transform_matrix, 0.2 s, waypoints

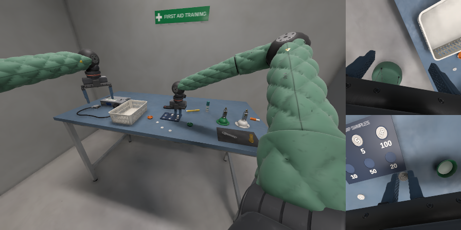R 716 -521 46, 0 0 -100, -82 -57 0, 19. L 894 -91 217, 0 0 -100, 0 -100 0, 110. Camera 137 -58 441, 72 -52 -46, -58 -81 0
right matrix: 0.572 -0.820 -0.003 0.716 -0.820 -0.572 0.002 -0.521 -0.004 0.001 -1.000 0.046; gripper: 0.019
left matrix: 1.000 0.000 -0.003 0.894 0.000 -1.000 0.002 -0.091 -0.003 -0.002 -1.000 0.217; gripper: 0.110

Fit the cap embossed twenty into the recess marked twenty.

right matrix: 0.573 -0.820 0.004 0.748 -0.820 -0.573 -0.001 -0.538 0.003 -0.003 -1.000 0.040; gripper: 0.015
left matrix: 1.000 0.000 -0.001 0.894 0.000 -1.000 0.001 -0.092 -0.001 -0.001 -1.000 0.217
